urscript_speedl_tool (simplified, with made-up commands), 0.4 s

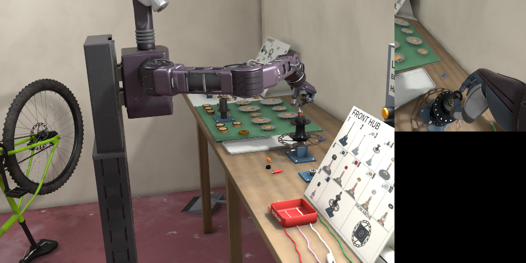R 334 480 1729, -11 98 17, 86 0 52, 9, tips 15 23 91, 15 53 92, 5 37 55, -8 34 50, -18 34 45. Base. Camera 673, -2 30 95, 100 6 0

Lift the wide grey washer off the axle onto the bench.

speedl(in_tool([0.004, -0.003, -0.008, 0.00, 0.00, 0.00]), a=5)
rq_move(238)
set_thumb([-0.001, -0.002, 0.000])
set_index([0.000, 0.003, 0.001])
set_middle([0.000, 0.000, 0.006])
set_ring([0.000, 0.000, 0.000])
set_little([-0.001, 0.000, 0.003])
set_base([0.000, 0.000, 0.000])
